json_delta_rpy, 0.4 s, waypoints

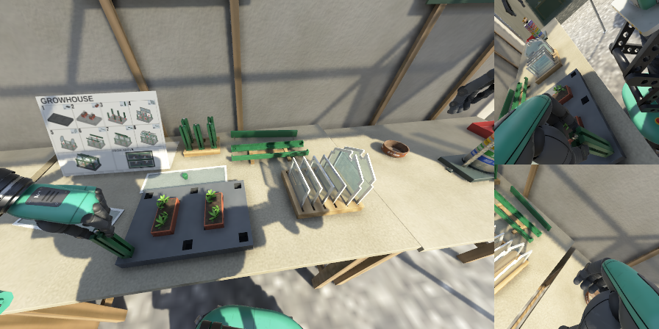R 522 -439 312, 0 0 -100, 94 34 0, 64, tips 15 7 124, 21 86 126, 4 86 125, -13 86 122, -27 89 109. L 253 339 150, -1 -1 -100, -27 96 -1, 9, tips 15 -30 124, 15 -62 125, 7 -45 63, -10 -43 56, -22 -42 51. Base. Head 7 37. Camera 144 10 491, 71 9 -70, 11 -99 -2

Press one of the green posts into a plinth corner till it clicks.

{"right": {"position": {"x": 0.1, "y": 0.0, "z": -0.1}, "thumb": {"thumb_x": 0.1, "thumb_y": -0.2, "thumb_z": 0.0}, "index": {"index_x": 0.0, "index_y": 0.5, "index_z": 0.0}, "middle": {"middle_x": 0.0, "middle_y": 0.1, "middle_z": 0.0}, "ring": {"ring_x": 0.0, "ring_y": 0.2, "ring_z": 0.0}, "little": {"little_x": 0.1, "little_y": -0.6, "little_z": 0.0}}, "left": {"position": {"x": -0.5, "y": 1.3, "z": -26.7}, "rotation": {"roll": -1.7, "pitch": -1.0, "yaw": -0.5}, "grip": 0.00, "thumb": {"thumb_x": 5.0, "thumb_y": -43.0, "thumb_z": -23.0}, "index": {"index_x": 9.0, "index_y": 42.0, "index_z": -25.0}, "middle": {"middle_x": 0.0, "middle_y": -0.1, "middle_z": 0.0}, "ring": {"ring_x": 0.0, "ring_y": -1.0, "ring_z": 0.2}, "little": {"little_x": 0.6, "little_y": 0.4, "little_z": 0.6}}, "base": {"forward": 0.1, "left": 0.0, "turn_left": 0.0}}
